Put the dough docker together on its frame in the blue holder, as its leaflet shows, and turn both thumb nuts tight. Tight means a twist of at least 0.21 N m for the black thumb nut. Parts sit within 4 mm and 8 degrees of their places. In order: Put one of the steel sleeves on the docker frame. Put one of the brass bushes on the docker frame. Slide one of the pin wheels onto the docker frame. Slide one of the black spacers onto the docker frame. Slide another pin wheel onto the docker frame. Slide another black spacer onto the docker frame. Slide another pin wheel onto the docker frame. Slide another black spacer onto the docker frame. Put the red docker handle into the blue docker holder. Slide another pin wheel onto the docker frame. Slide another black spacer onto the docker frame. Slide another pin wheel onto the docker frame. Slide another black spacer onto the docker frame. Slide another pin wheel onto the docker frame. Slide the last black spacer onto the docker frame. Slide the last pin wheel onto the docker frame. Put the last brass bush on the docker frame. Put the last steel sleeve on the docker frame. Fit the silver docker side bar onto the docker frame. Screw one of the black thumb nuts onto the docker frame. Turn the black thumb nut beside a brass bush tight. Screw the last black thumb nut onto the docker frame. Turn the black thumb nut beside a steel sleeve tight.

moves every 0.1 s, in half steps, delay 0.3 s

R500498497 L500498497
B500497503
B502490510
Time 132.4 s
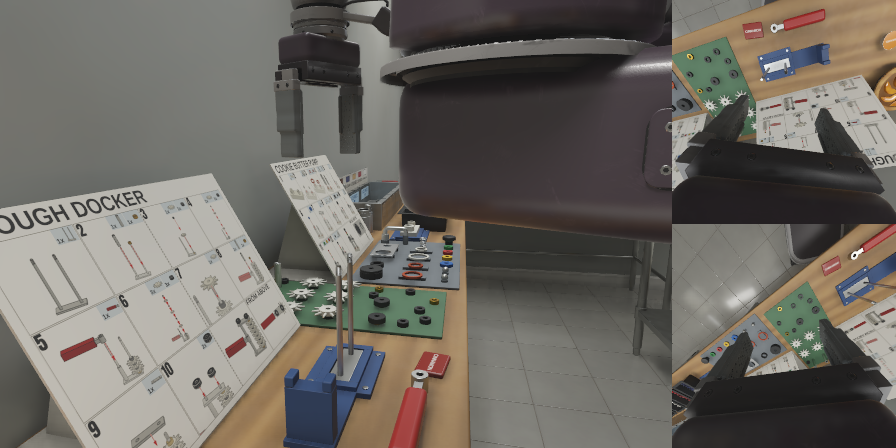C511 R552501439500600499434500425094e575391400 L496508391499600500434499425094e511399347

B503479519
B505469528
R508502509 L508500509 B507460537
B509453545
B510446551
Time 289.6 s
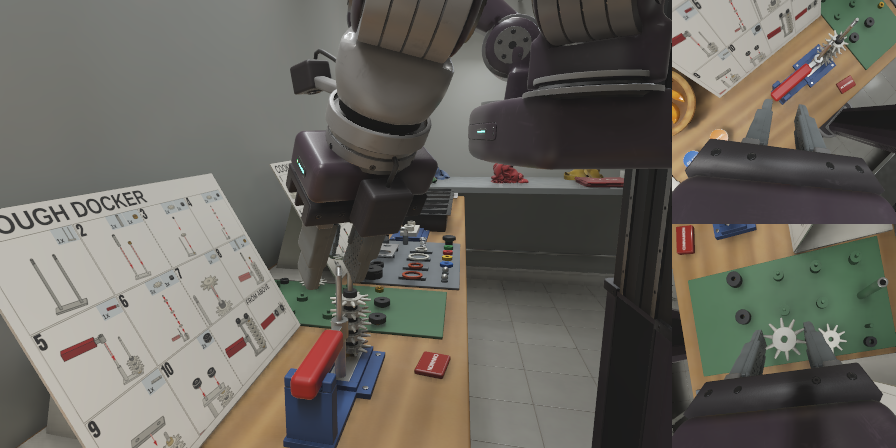C511 R505560467485585450404500529054e521442493 L499532346478585549591500541033e536422341

R501448404497510500500
R503448406497510500500
R503448406497510500500
R501454404497510500500
R502464400497508500500
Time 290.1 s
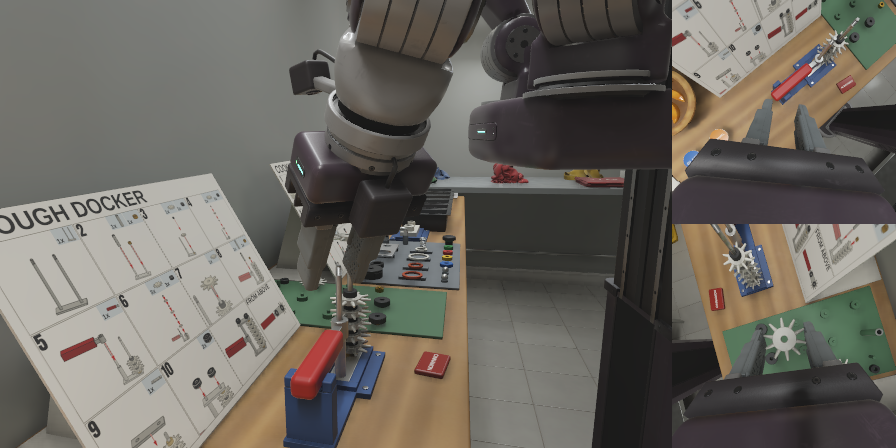C511 R505545442479585452408499539054e526427470 L499532346478585549591500541033e536422341

R502480397
R501492399
R503502418
R503510441
R503520467
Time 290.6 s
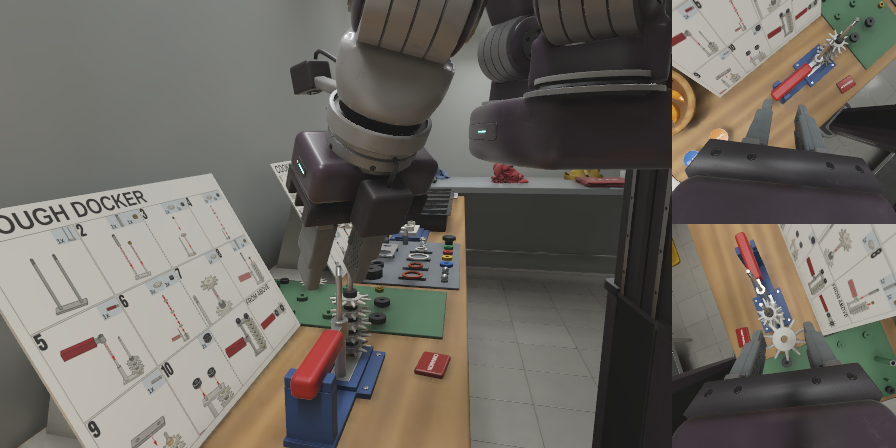C511 R504535415475585454411499546054e536419449 L499532346478585549591500541033e536422341

R503526487
R502518497
hold
R503500502
hold
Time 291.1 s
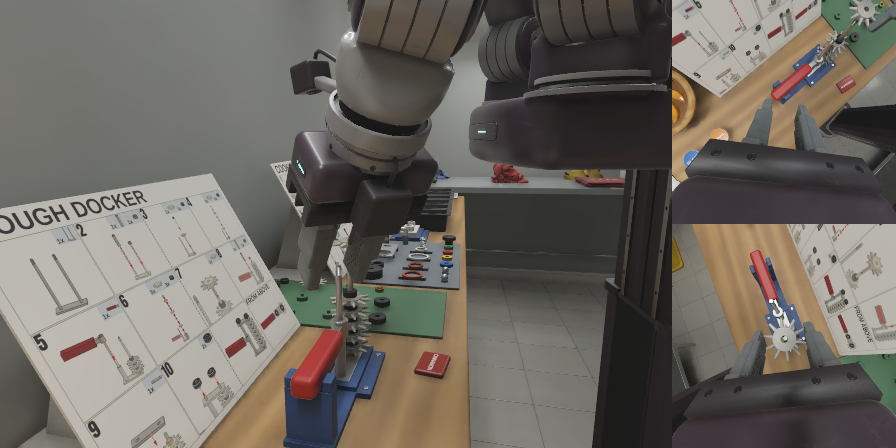C511 R505540401475585453411500546054e536424439 L499532346478585549591500541033e536422341

hold
R503502502
R503506502
R500506503
R500506503
R502508501
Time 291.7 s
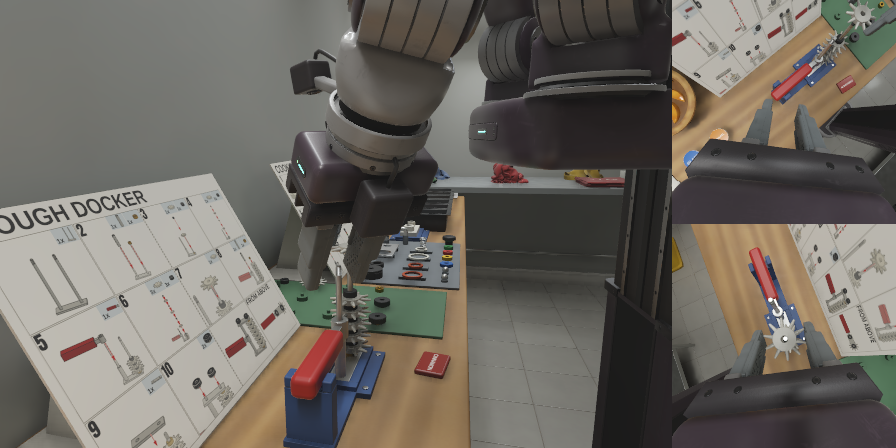C511 R505541401475585453411500546054e536425439 L499532346478585549591500541033e536422341

R502506501
R503502502
R503500502
hold
hold
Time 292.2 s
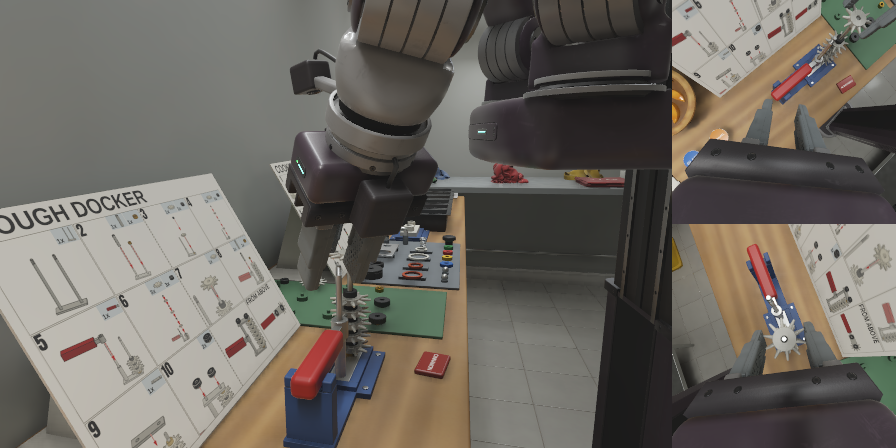C511 R504543401475585453411500546054e535427438 L499532346478585549591500541033e536422341

R502522501
R502544501
R503548502
R503540502
R503526502
R503512502
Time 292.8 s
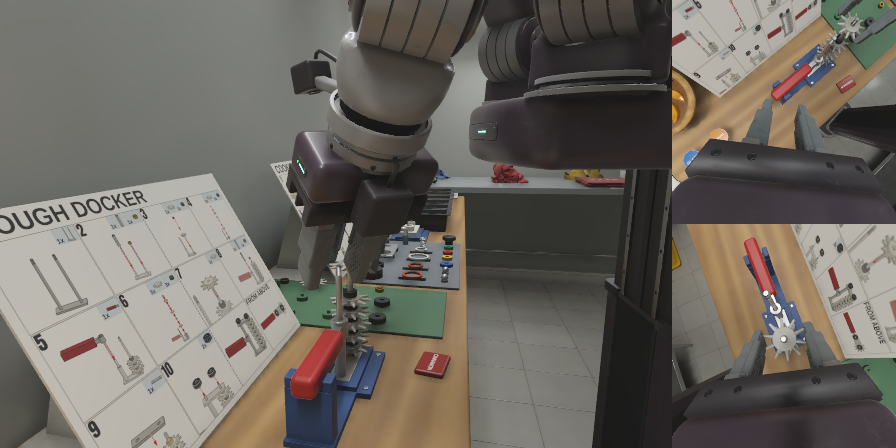C511 R504548401475585453411500546054e533432437 L499532346478585549591500541033e536422341

hold
hold
hold
R502500501500500500510
hold
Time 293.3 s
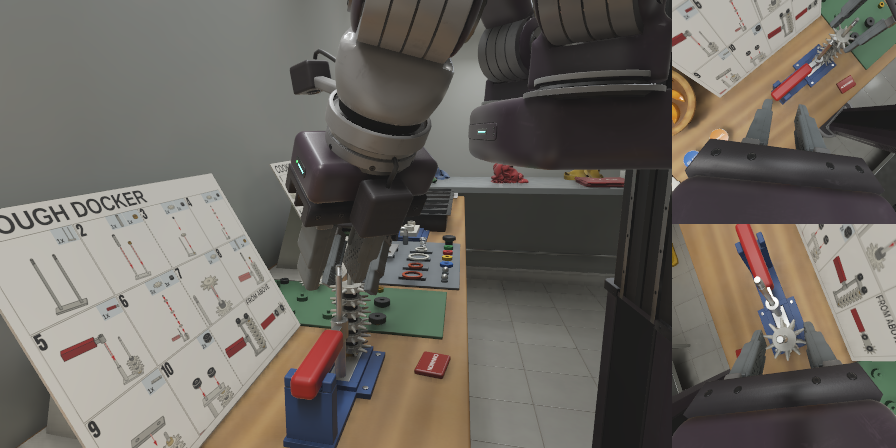C511 R505555401475585453411500546054e532438436 L499532346478585549591500541033e536422341

hold
hold
R505494507
R513482523
R521468542 L502498507
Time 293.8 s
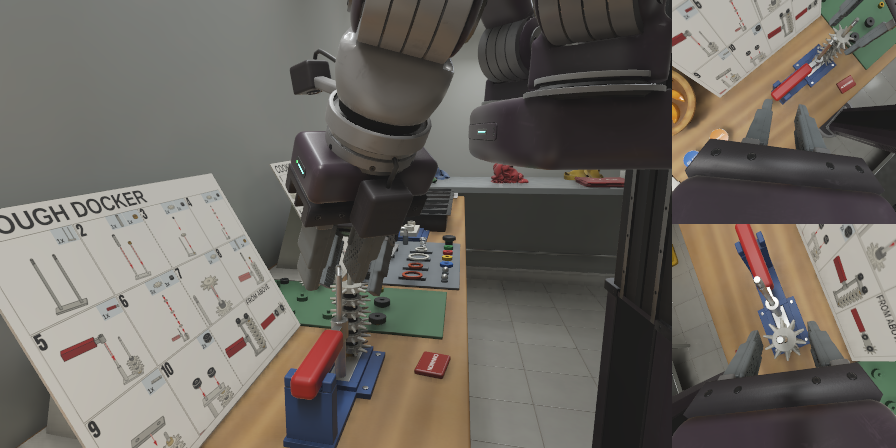C511 R504555401475585453411500546064e532438436 L499532346478585549591500541033e536422341

R525462563501498498500 L499502527
R526462574502490497497 L494506553
R517474562506466492500 L487508579
R509490547513444487500 L483510593500502500500
R502496550514434486500 L482512598
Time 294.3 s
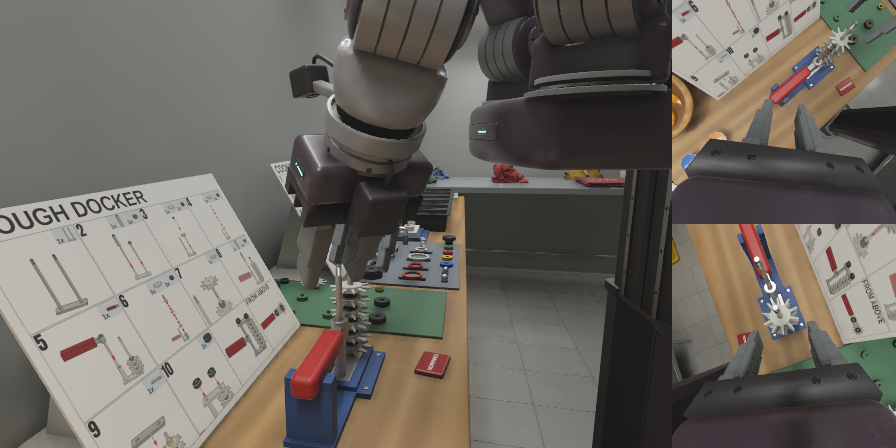C511 R509548411476585453411500545064e533432442 L499533350478585549591500541033e535422343

R500496556512432484500 L482512598500502500500
R502498562510432485500 L483510599
R505498565507430485497 L487510601502502501500
R507496566504430485500 L487508601
R507496566501430488500 L484508602
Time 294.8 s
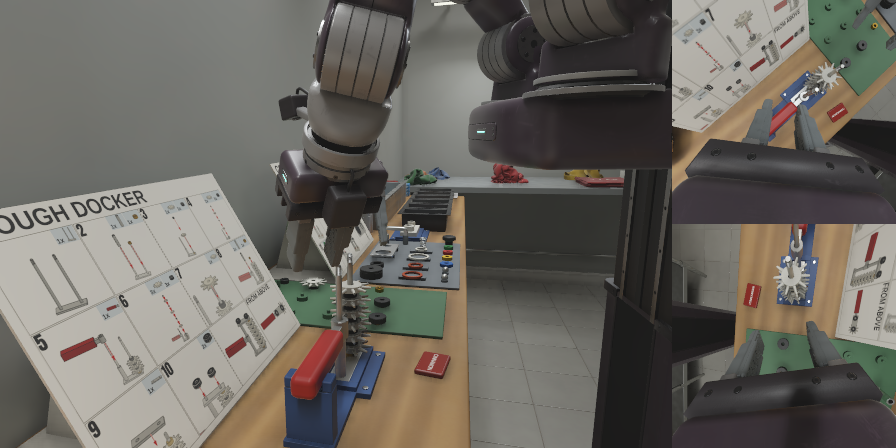C511 R510545426512590458401509492061e521425453 L493536375480585548592499539033e531423356

R504496566498430493500 L482510600502502501500
R504496566494430498497 L483512599
R502496565492430501500 L483512599503502502500
R503496564491430505500 L483514599
R506494563488430506500 L483518599
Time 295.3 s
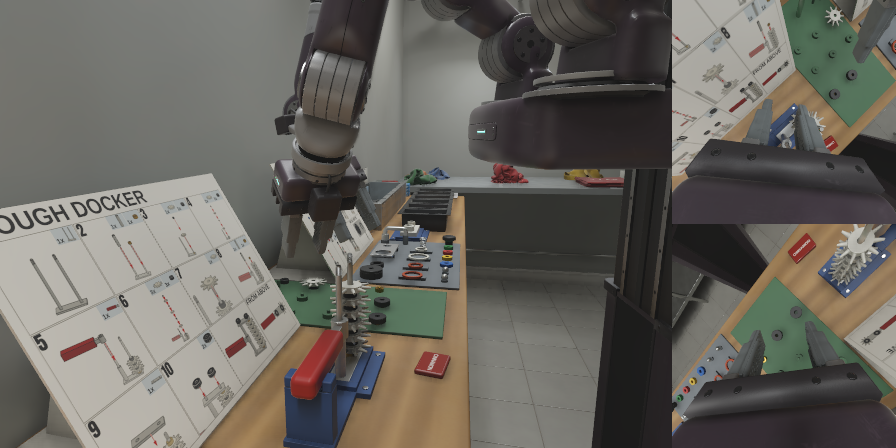C511 R511544443542587476427517433055e514429459 L488540403481585548593500538033e527426373

R506494563488430506500 L483518599502502501500
R503494564487430507500 L485520597
R503494564485430509496 L483524596502502501500
R503494564484432510500 L483526596
R502494562481432511495 L483524596
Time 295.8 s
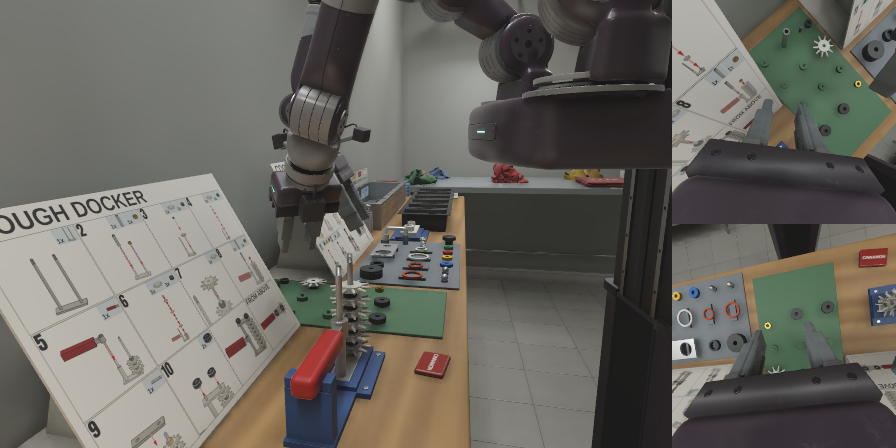C511 R512543461547588495483504402055e513429464 L483546430481585549593500536033e524434389

R503494561481432511500 L483524596502502501500
R505494562481432511500 L483524596
R503492564480432512500 L482526595
R503492564479434511497 L482524595502502501500
R503494561479434511500 L483524596
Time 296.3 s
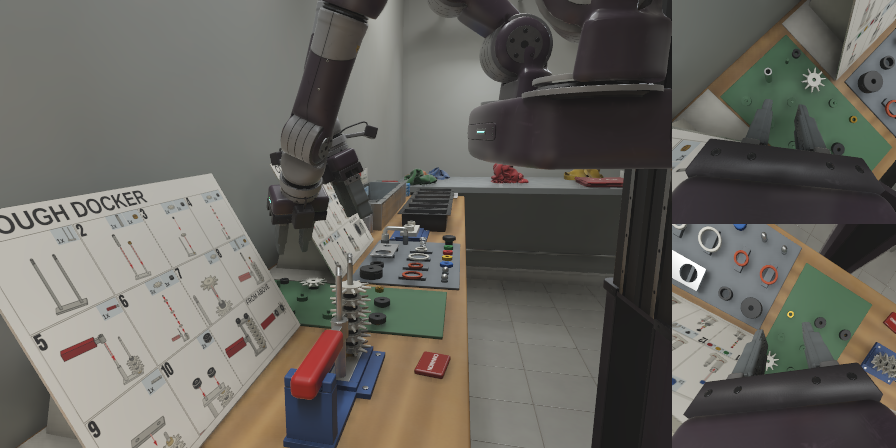C511 R513542478537593506545487412050e517424471 L478554456482585549594500534033e519444406

R503494561479434511500 L482526595503502500500
R503492561479434511500 L483526586
R506492561477434510497 L486528573503502502500
R506492561477434510500 L490534548
R504494559478436508500 L494534523
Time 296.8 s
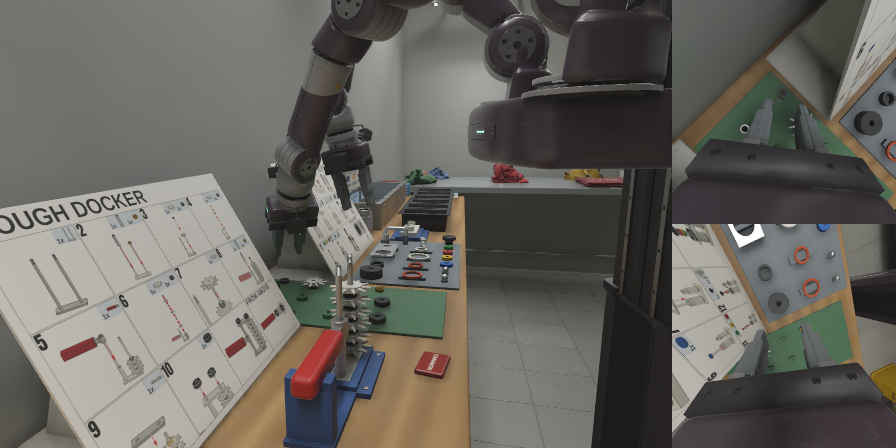C511 R513540495523597503589480460047e523419484 L473562482484585549594499533033e514456423

R502494555479434507500 L497520508
R503494551481436508500
R504502541489448511500
R502512532500462516497
R502520520511478521497 L502498497
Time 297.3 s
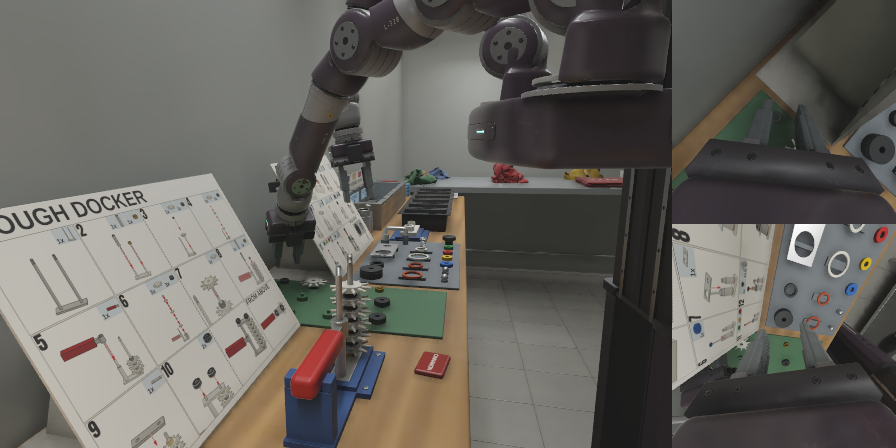C511 R514539512516598492596486524044e529419499 L471570492483585550595500532033e513468430

R503522510517492524500
R503512502513500515500
hold
hold
hold
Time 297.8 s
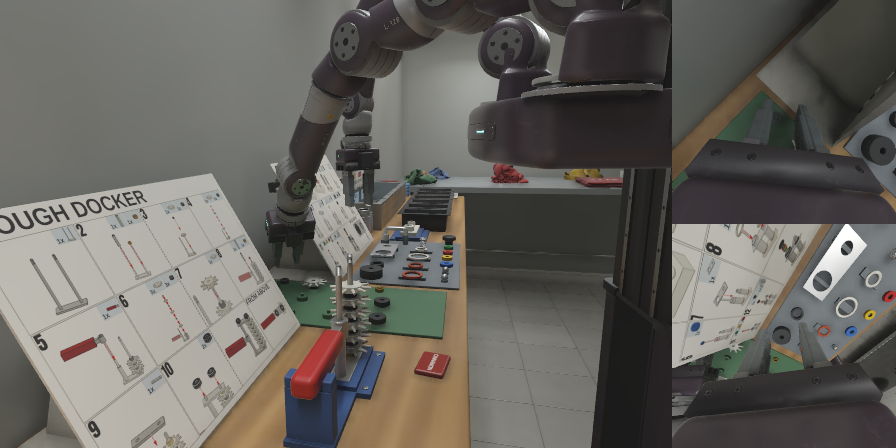C511 R515544519501600499588499547041e532420505 L471570492483585551595500532033e513468430

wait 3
R501498496
R501498493 L502496494
L501496493
hold
hold
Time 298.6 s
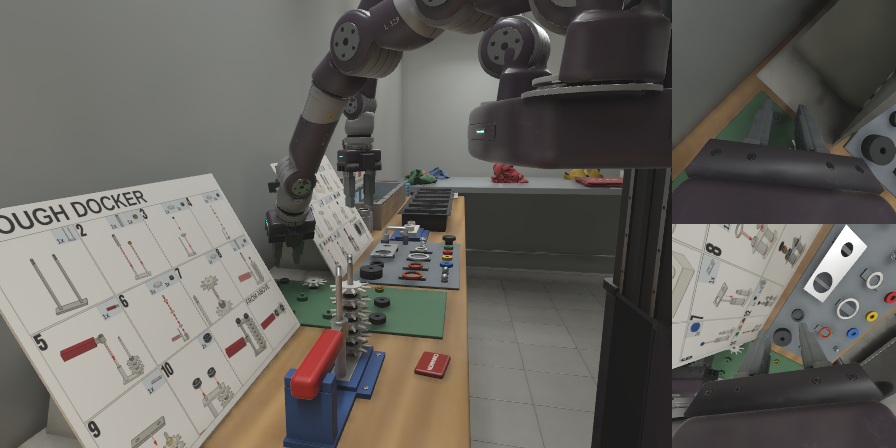C511 R515544519500600500589500546041e532420505 L471570492483585551595500532033e513468430

L499516492
L496532489498498499500
L496534492
L498528496
L500514497
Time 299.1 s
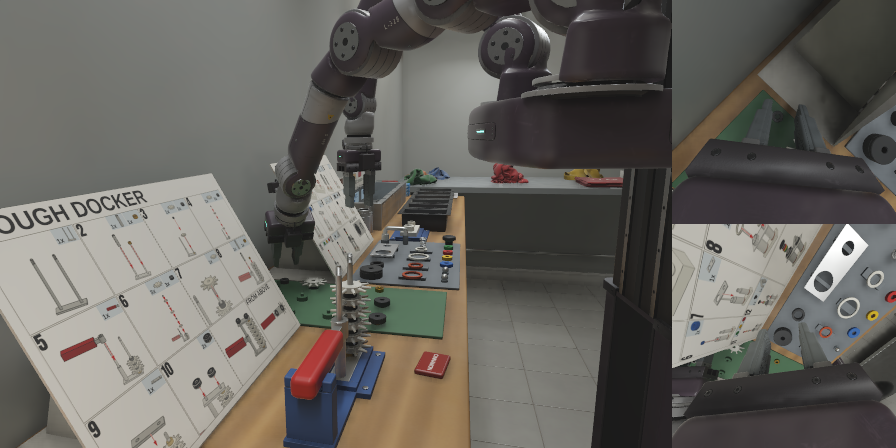C511 R515544518500600500589500546041e532420505 L471571491483585551595500532033e513470429

L502502497
hold
hold
hold
L502500497
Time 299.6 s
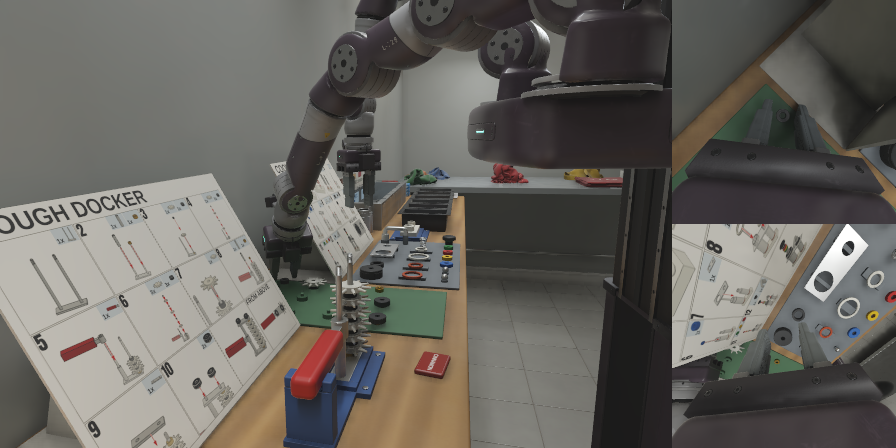C511 R514544518500600500589500546041e532420505 L470577490483585550594499533033e512476429

L502504497
L502506497
L502504497
L502504497
L502504497
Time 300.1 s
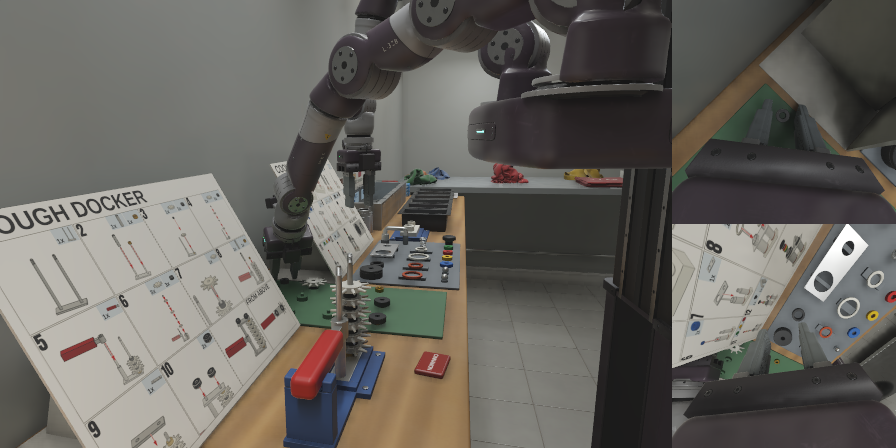C511 R514544518500600500589500546041e532420505 L470578490483585550594500533033e513477429

L502504497
L502504497
L502498497
hold
hold
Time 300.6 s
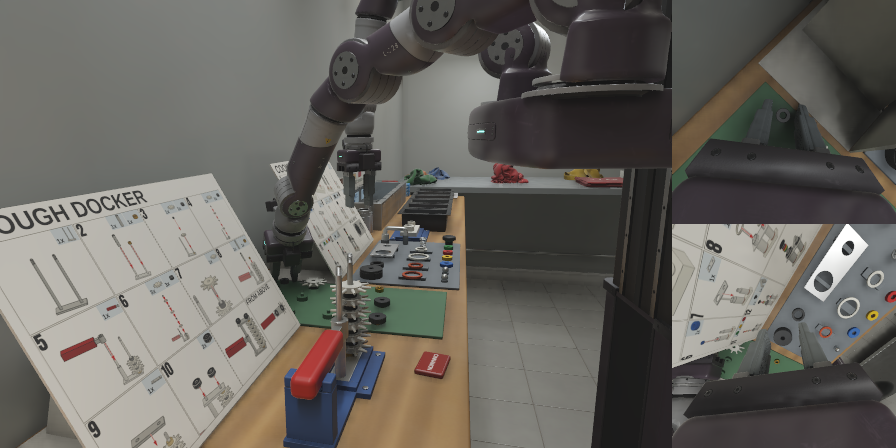C511 R515544518500600500589500546041e532420505 L470580490483585550594500533033e513478429

hold
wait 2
L503496500
L502496501502500501477
L501496498
hold
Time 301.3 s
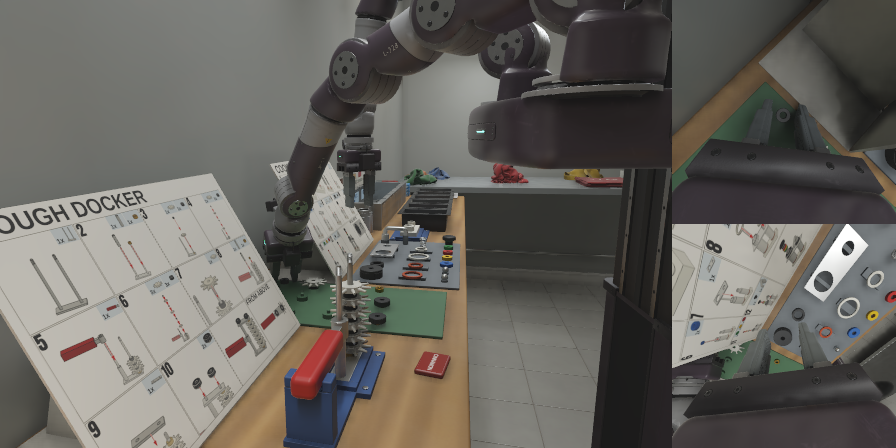C511 R514544518500600500589500546041e532420505 L470580490483585550594500533033e513478429

L502496497500500500500
L502498497500500500492
hold
hold
hold
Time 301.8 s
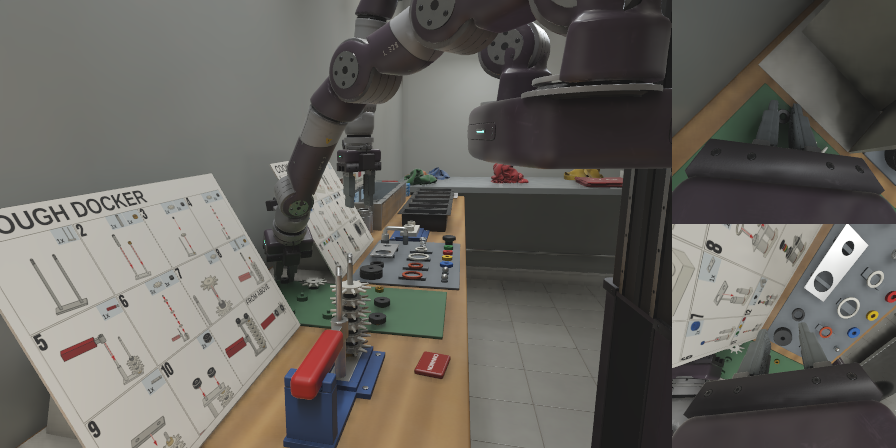C511 R514544518500600500589500546041e532420505 L470579490483585550594500533018e513478429

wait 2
L502476497
L504450495
L508428483
L515416468
L524422443498504499500
L535436420498508499500
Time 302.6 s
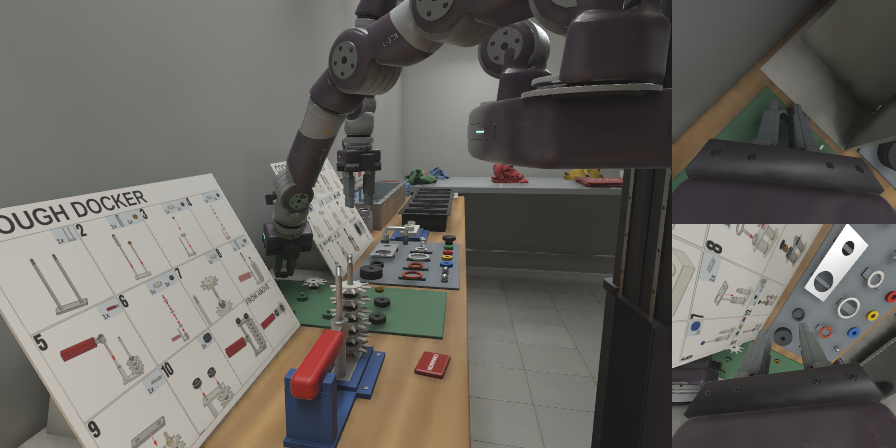C511 R514544518500600500589500546041e532420505 L469576490482585550594500533018e513473429

L539448408498508499500
L540456404498508499500
L540460404498508499500
L540460404498508499500
L540460404498508499500
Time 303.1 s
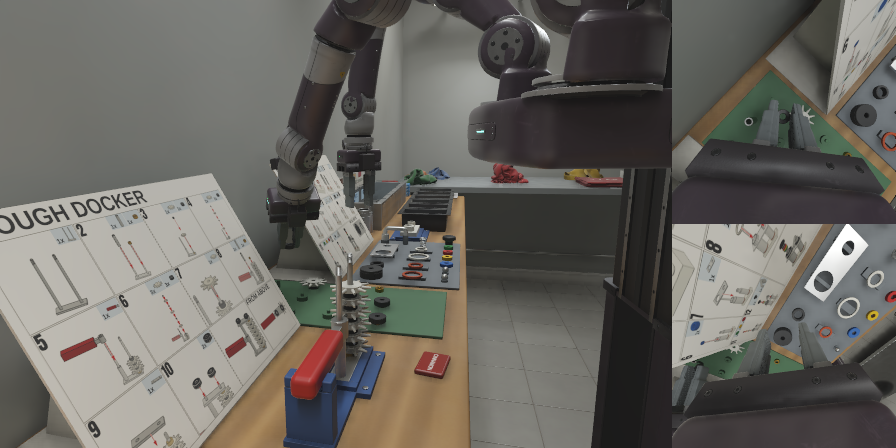C511 R514544518500600500589500546041e532420505 L476555475484584551596501530018e516450419

L540460407500508497500
L540460407500508497500
L538460406498508499500
L538460406498508499500
L538460406498508499500
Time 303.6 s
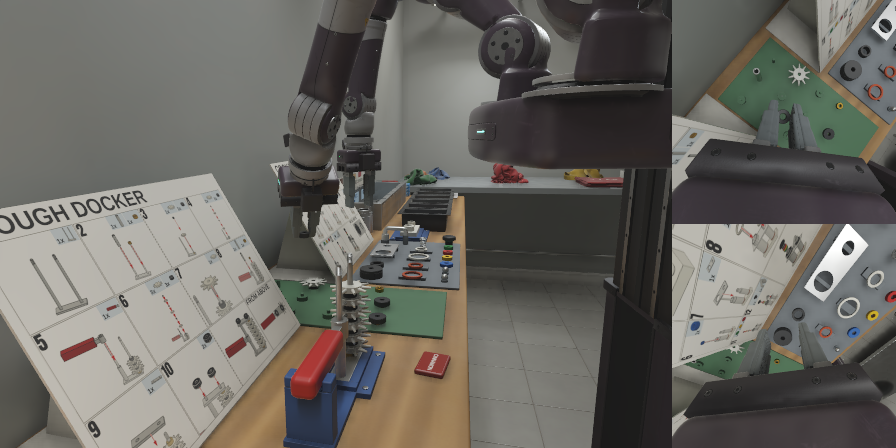C511 R514544518500600500589500546041e532420505 L486544449487584552597500523018e522434401

L540466404498506499500
L541474402497506498500
L541486400
L538496403
L532506421
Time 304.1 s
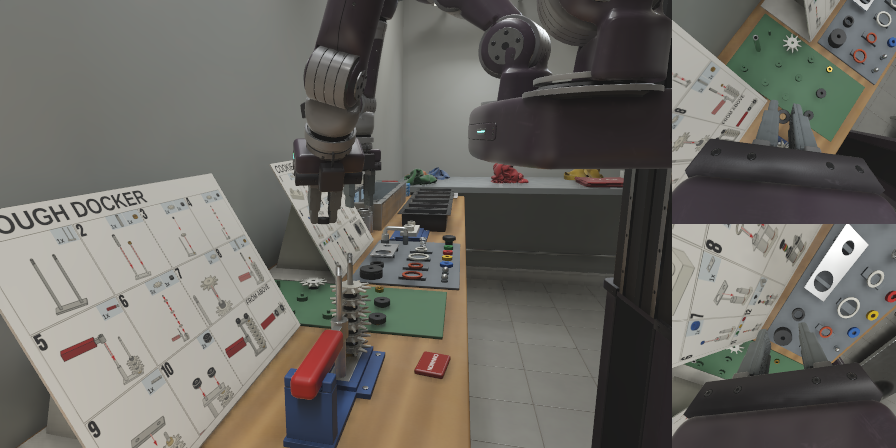C511 R514544518500600500589500546041e532420505 L496533424490584553599501517018e529421385

L526514441
L516524467
L507528485
L505520494
hold
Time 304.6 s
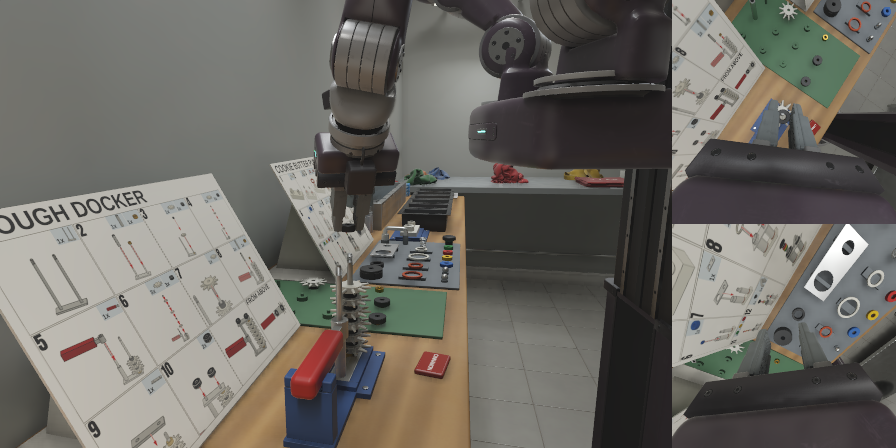C511 R514544518500600500589500546041e532420505 L505532401492585553599500515018e532418372

hold
hold
hold
hold
hold
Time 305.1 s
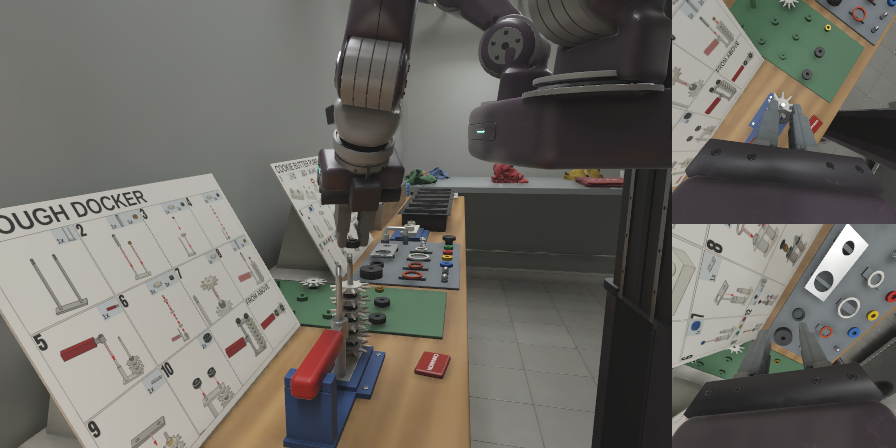C511 R514544518500600500589500546041e532420505 L505537399492585552599500515018e531421370

L500500500
hold
hold
hold
L500500513502500501500
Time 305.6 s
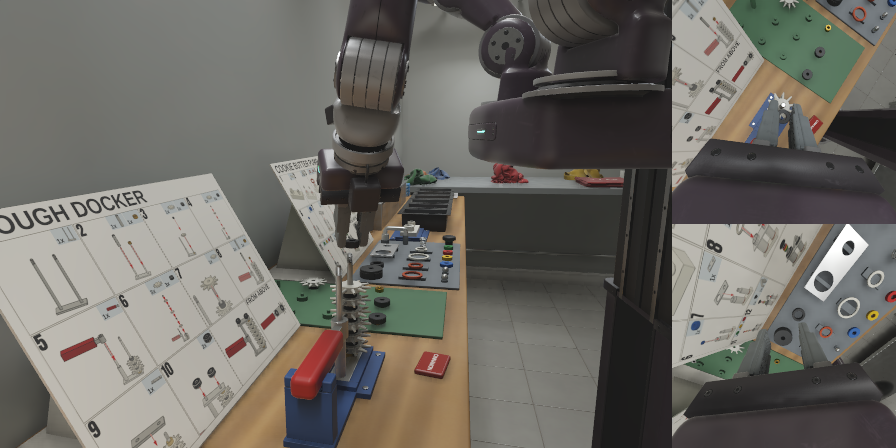C511 R514544518500600500589500546041e532420505 L505537399492585552599500515018e531422370

L497502523
L498506519
L500508510
L502506504
hold
hold
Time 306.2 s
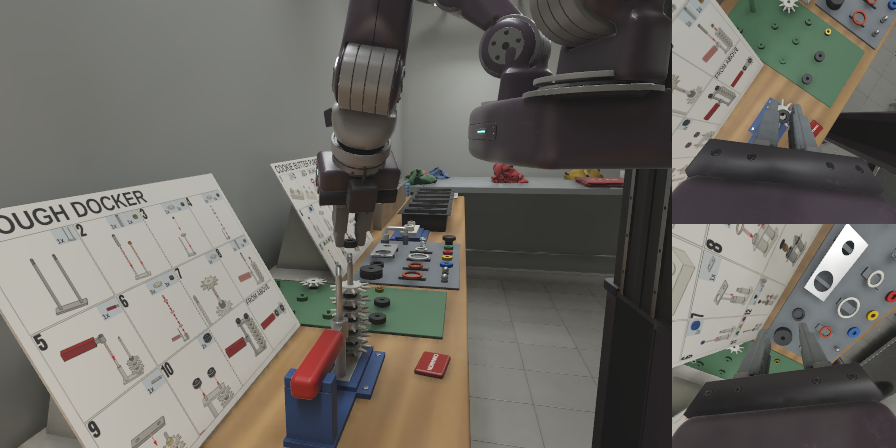C511 R514544518500600500589500546041e532420505 L505538403492585552599500515018e530423373

hold
L501502498
L501506498
L501508498
L501508498
L501508498
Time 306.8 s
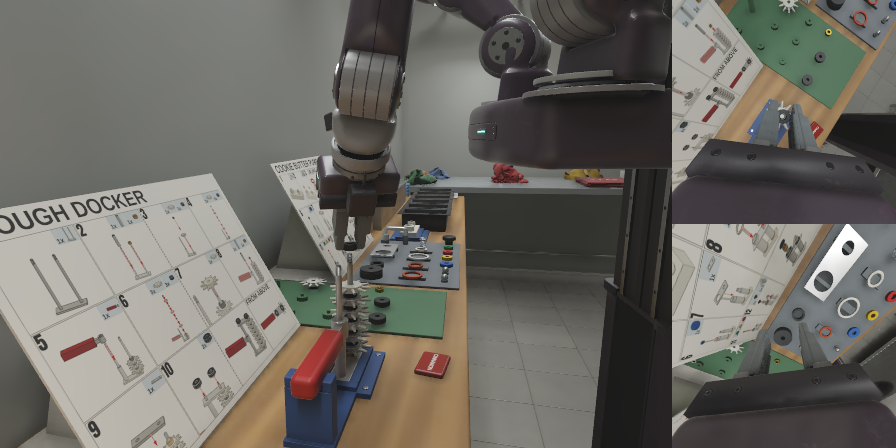C511 R514544518500600500589500546041e532420505 L505539404492585553599500515018e530424373

L501508498
hold
hold
hold
L502518497
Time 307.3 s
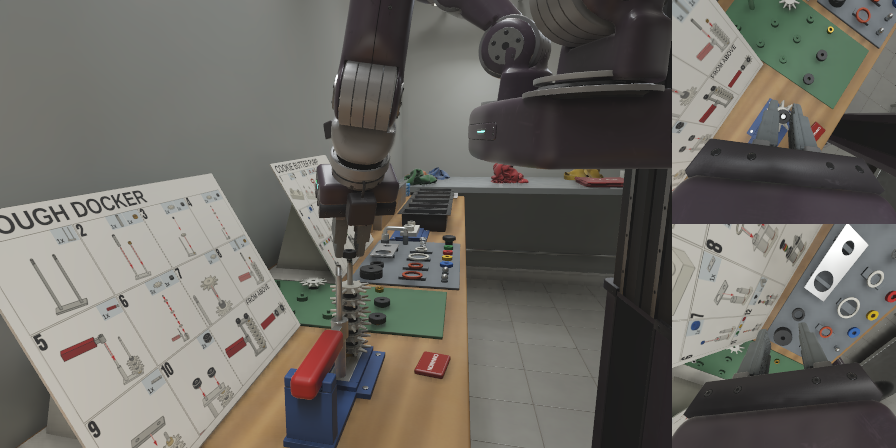C511 R514544518500600500589500546041e532420505 L504541404492585553599500515018e529426373

L502536497
L501538498
L501532498
L501520498
L501510498
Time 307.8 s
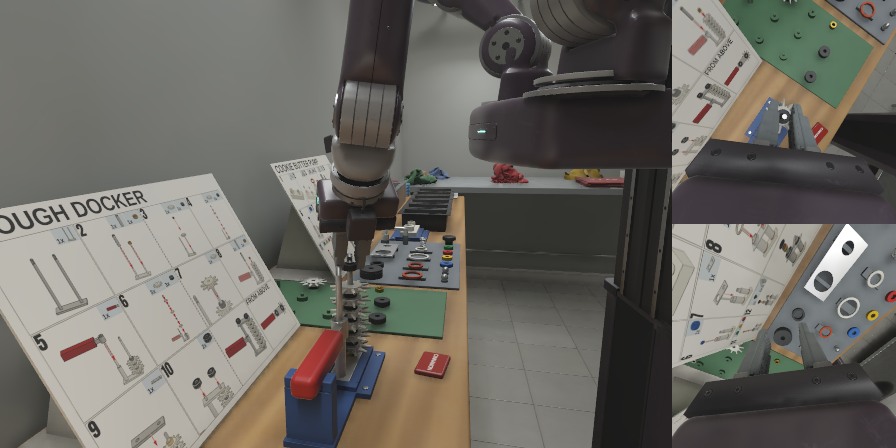C511 R514544518500600500589500546041e532420505 L504547404492584553599500515018e527430373

hold
hold
hold
L501498498500500500510
hold
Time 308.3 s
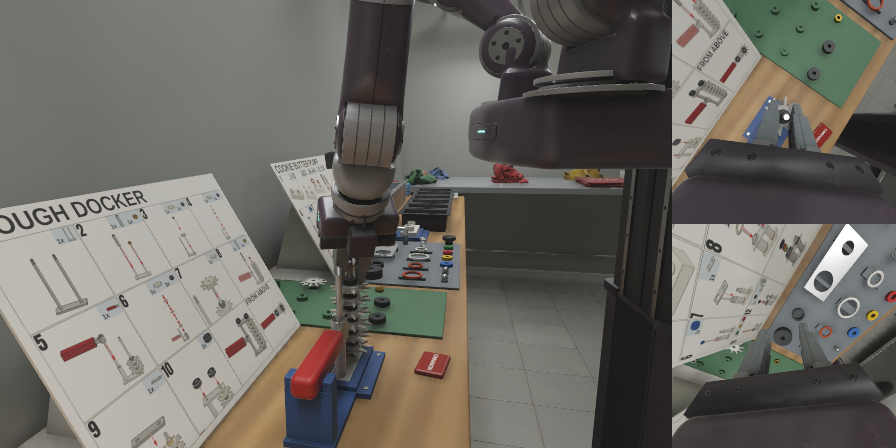C511 R515544518500600500589500546041e532420505 L504551404492585553599500515018e526435373

hold
hold
L504492488
Re501500498 L508478468e494476478
Re502500497 L510458452e499458466
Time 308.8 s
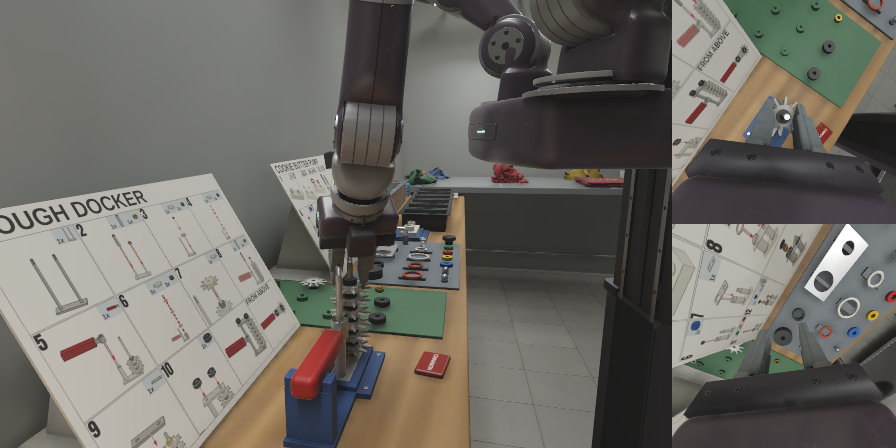C511 R514544518500600500589500546041e532420505 L504551404492585553599500515028e526435373

L509438443
L505434471500504500503
L496444528500508500500
L488462574500510500504
L483482596501512498500
